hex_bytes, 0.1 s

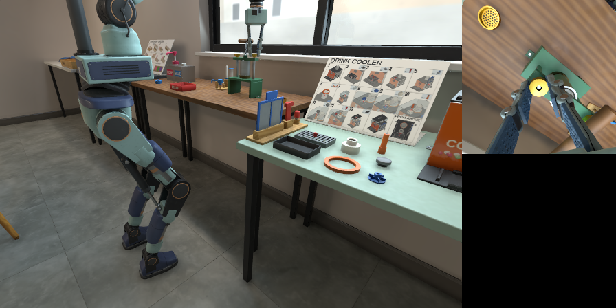R 116 37 1277, 0 100 0, -99 0 -13, 27. Base. Camera 1036, 0 42 91, 100 0 0

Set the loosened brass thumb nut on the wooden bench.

8088008007FF7F1551FF1800800800
